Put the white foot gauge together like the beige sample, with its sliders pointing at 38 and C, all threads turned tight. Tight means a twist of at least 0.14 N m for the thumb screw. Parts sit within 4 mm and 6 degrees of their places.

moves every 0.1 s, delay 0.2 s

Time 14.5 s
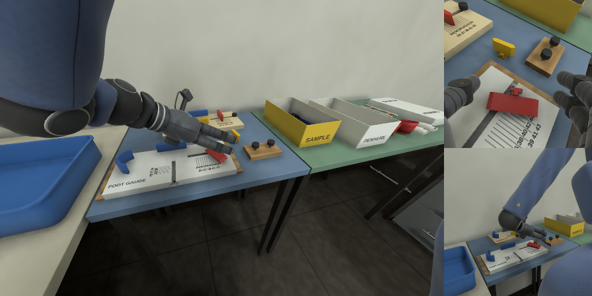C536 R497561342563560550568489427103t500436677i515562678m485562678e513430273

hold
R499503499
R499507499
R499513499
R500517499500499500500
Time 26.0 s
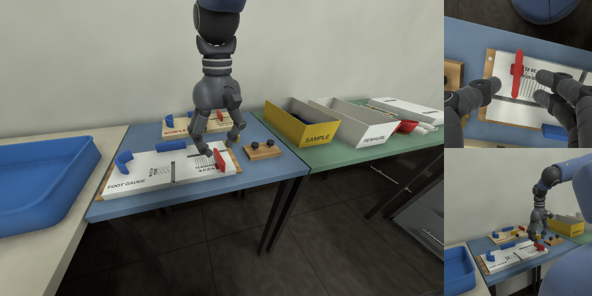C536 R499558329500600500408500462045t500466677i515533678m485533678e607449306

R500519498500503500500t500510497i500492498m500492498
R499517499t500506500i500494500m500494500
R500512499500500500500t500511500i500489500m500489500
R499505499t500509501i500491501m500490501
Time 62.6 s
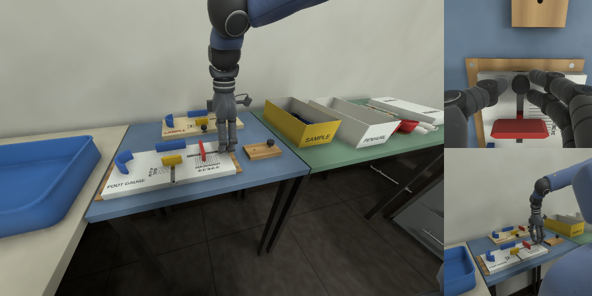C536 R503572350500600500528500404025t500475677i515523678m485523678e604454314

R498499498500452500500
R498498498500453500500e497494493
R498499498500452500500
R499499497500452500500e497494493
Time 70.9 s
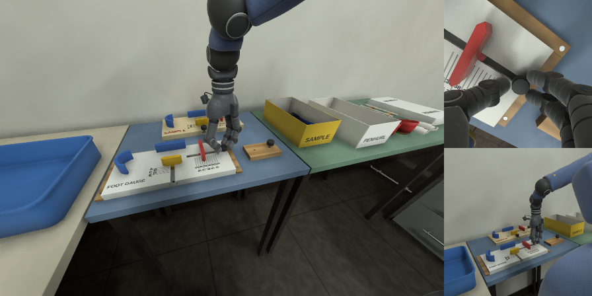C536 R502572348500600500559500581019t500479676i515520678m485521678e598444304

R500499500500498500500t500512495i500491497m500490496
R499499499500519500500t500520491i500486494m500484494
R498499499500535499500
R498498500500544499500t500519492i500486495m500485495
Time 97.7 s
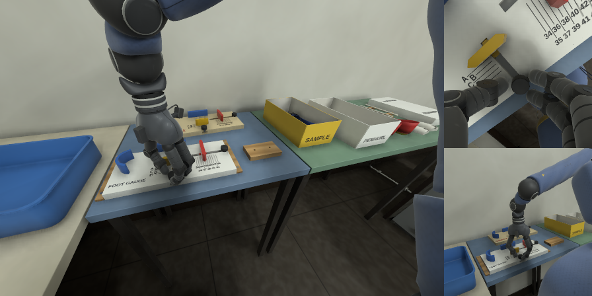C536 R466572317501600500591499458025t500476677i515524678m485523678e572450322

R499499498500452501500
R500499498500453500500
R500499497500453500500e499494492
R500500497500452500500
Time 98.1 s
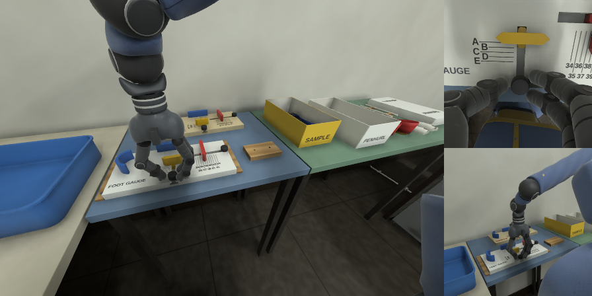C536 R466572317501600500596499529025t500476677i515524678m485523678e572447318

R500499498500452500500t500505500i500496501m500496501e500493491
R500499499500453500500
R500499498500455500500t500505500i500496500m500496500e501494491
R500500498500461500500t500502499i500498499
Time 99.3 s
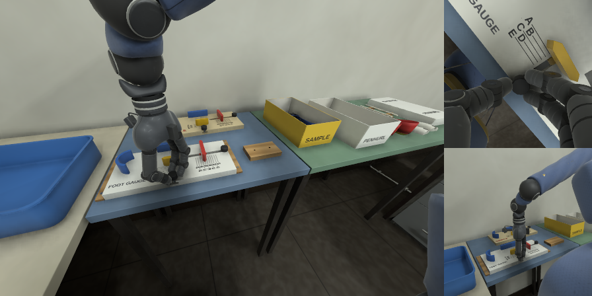C536 R466573316501600500551500586014t500482676i515518677m485518677e571443313

R499498501500548500500t500517493m500486495
R499499501500549500500t500517493i500489496m500488495
R499499501500549500500t500516494m500488496e502508509
R500498501500548500500t500515494i500490496m500489496
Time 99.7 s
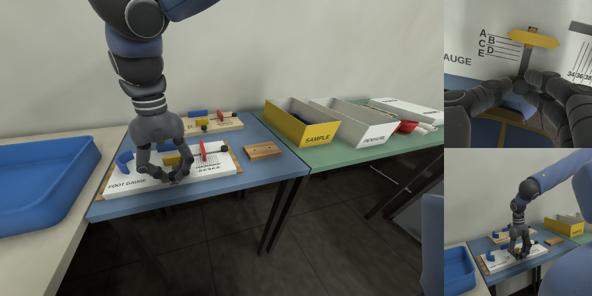C536 R466573317501600500596499529013t500482676i515518677m485518677e571446317

R500499501501548499500t500514494
R501499501500548499500t500513494i500491497m500490496e502507508
R501499500500548500500t500513495i500492497
R501499500500547500500e503507508
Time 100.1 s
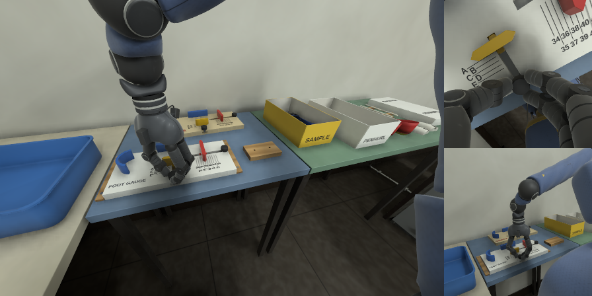C536 R466573317501600500590499456013t500482676i515518677m485518678e572450322

R501499500500547500500m500490497
R501499499501547499500
R501499499500547499500e502507506
R501499499500546500500
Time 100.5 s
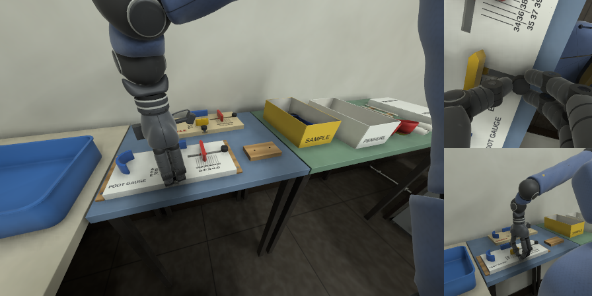C536 R467573318500600500538500408014t500482676i515518677m485518678e573453325

R501499499500546500500t500512495m500491496
R501499498500547500500e501506507
R501499498500547499500t500511496i500492498m500491497
R501499498500546499500t500512495i500492497
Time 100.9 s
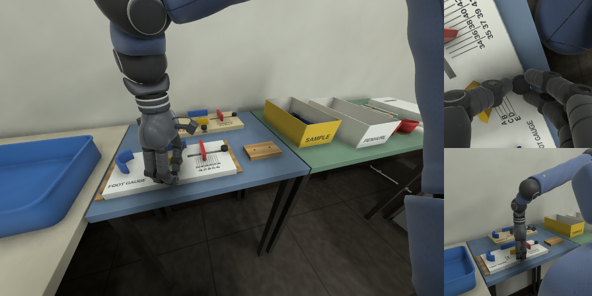C536 R467573318500600500469500405014t500482676i515518677m485518678e574456328

R500499498500546500500e502507506
R500499497501546500500
R500499497501547500500
R499499497500547500500e501507507
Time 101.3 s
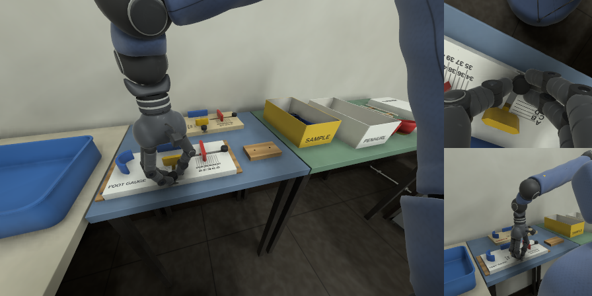C536 R468573317500600500414500449014t500482676i515518677m485518678e574459331

R499499498499547500500
R499499498500546500500t500510496i500493498m500491497e500507506
R499499498500538500500t500504499i500497499m500496499
R498499498500528500500t500499500i500501500m500501500
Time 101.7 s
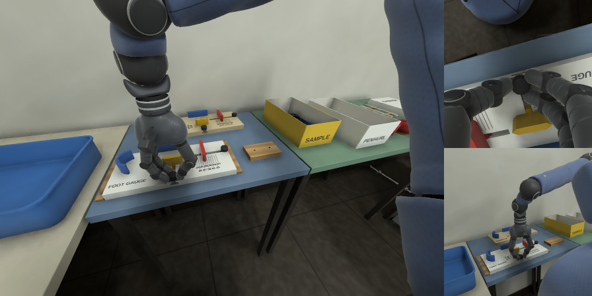C536 R468573317500600500402500518014t500482676i515518677m485518678e574461334

R499499499500516499500t500498500i500502500m500502500
R499499499t500497500i500503500m500503500
Ri500503500m500503500
hold
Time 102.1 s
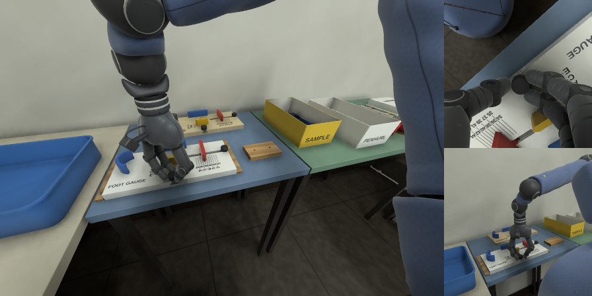C536 R468573316501600500414501551018t500480676i515520678m485520678e574463335

Rt500498500m500502500
Rt500498500i500501500
Rt500498500
Ri500501500
R499499499500499500500t500499500
R500499499500489500500e503498498
R500499499500476500500
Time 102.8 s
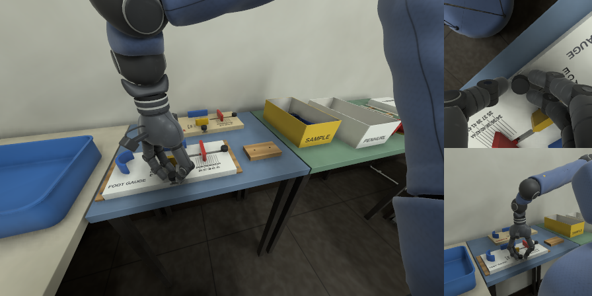C536 R468573316501600500414501550025t500476676i515523678m485523678e573463335

R499499500500464500500e502496495
R499499501500456500500
R500498500500454500500e502494494
R499498500500453500500
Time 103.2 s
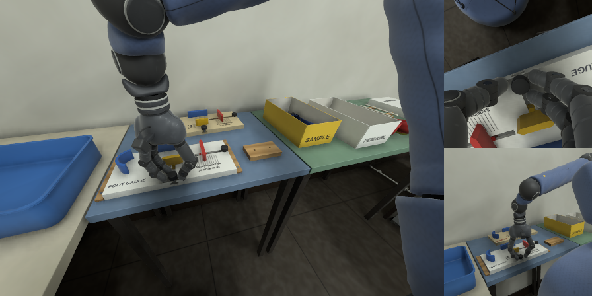C536 R468573317501600500400501502025t500475676i515523678m485523678e574461333

R499499500500452500500e501494494
R499500501500453500500
R498499500500452500500e501494494
R498498500500452500500
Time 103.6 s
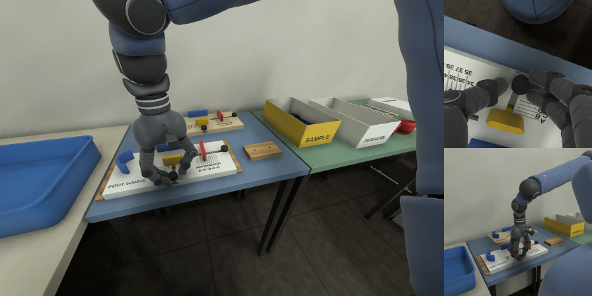C536 R468573317501600500423501436025t500475676i515523678m485523678e574458330

R498498500500453500500e500494494
R498499499500453500500
R498499499500453500500e499494493
R498499499500452500500
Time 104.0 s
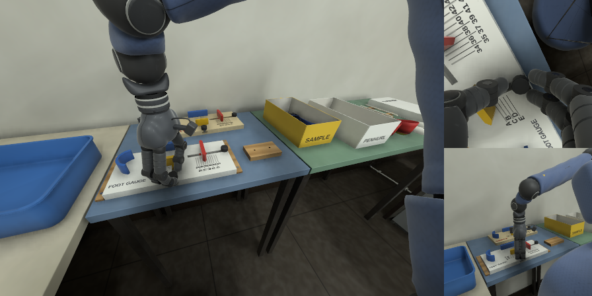C536 R467572318501600500477500403025t500475676i515523678m485523678e574456328

R498499499500452500500e499494493
R498499499500452500500
R498499498500453500500e500494493
R498499498500453500500
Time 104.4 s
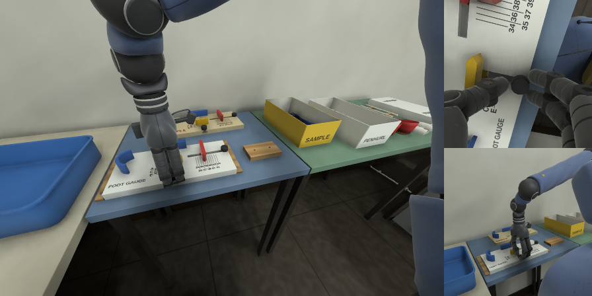C536 R467572318501600500555500417025t500475676i515523678m485523678e573452324

R499499498500453500500e500493492
R499499498500453500500
R499499498500453500500
R499499498500452500500e501494492
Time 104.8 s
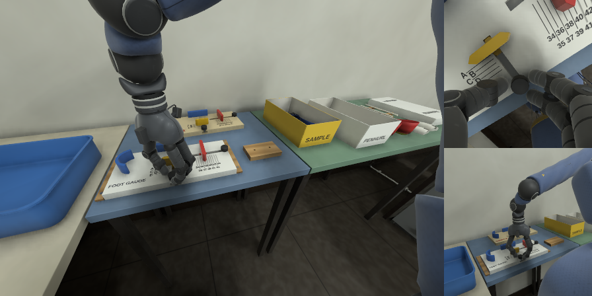C536 R466572317501600500597499474025t500475676i515523678m485523678e572449320

R499499497500453501500
R500499497500453500500e501493492
R500499498500452500500
R499499498500452500500m500499500e500493491
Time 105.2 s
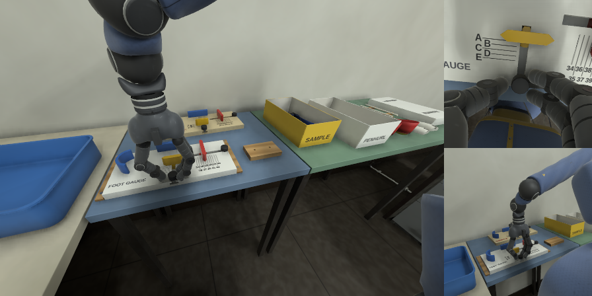C536 R466572316501600500590499544025t500475676i515523678m485523678e571446317

R500500498500453500500t500504500i500496500m500495500
R501499498500452500500e501494491
R500499499500456500500t500504500m500495500
R500499499500463500500t500501500i500499500m500499500
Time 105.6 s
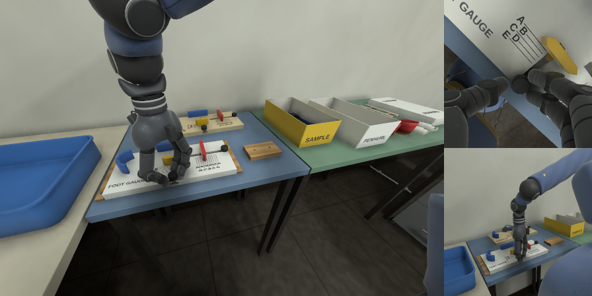C536 R467572316501600500537499593020t500478676i515521678m485520678e571442312

R500500499500478500500t500508497i500494498m500494497e501497496
R499499499500500500500t500515494i500489496m500488495
R498499499500520500500t500516493i500487495m500488495
R497499499500536500500t500511495i500490496m500491496
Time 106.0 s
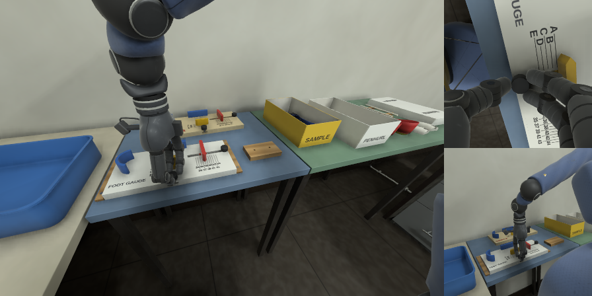C536 R467573316501600501507499600014t500481676i515519677m485517677e571441311

R497499500500545500500t500512494i500489496m500490496e502507509
R498498500500547500500t500514494i500488496m500488496
R498498500500547500500t500519492i500486495m500486495
R498499501500548500500t500520491i500485494m500485494e502507510
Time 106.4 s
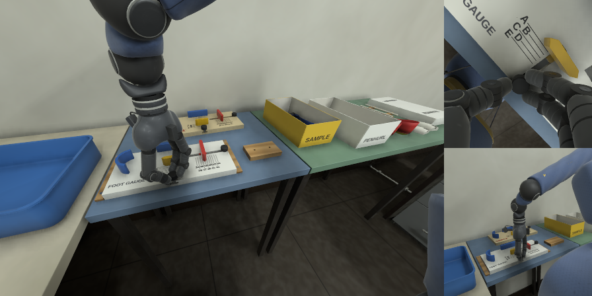C536 R467573316501600500555499583013t500481675i515518677m485517677e571443313

R498498501501547500500i500484494m500485494
R499498501501547500500
R499498502500547500500e503508510
R500498502500547500500t500518492i500485495m500486495
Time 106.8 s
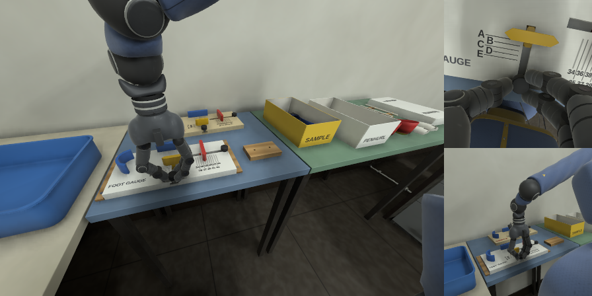C536 R466573317500600501599499517013t500482675i515518677m485516677e572447319

R500499501500547500500e503507508
R501499501500547500500
R501498501500546500500
R501499501500547500500t500517493i500487495m500488496e503507508
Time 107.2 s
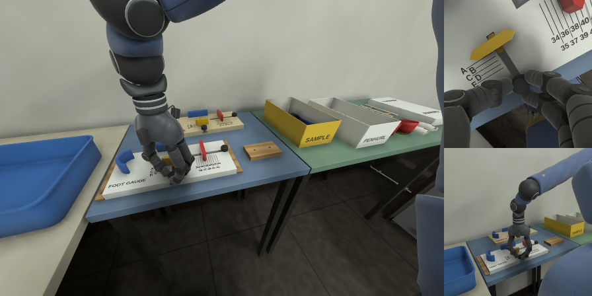C536 R466573317500600500586500448013t500482675i515518677m485516677e573450322

R502499501500547499500
R502499500501546499500t500516493
R502499500501547500500t500515494i500488496m500489496e503507507
R502499500500547500500
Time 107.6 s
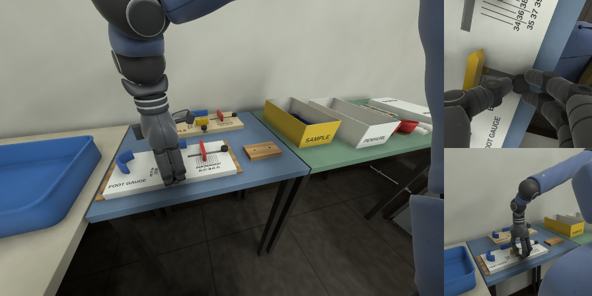C536 R467573318500600500539500408013t500482675i515518677m485516677e573453325

R502499499500547500500t500514494i500489496e503507507
R502499499500547499500m500490496
R502499498500547499500t500513495e502507506
R502499498500547500500
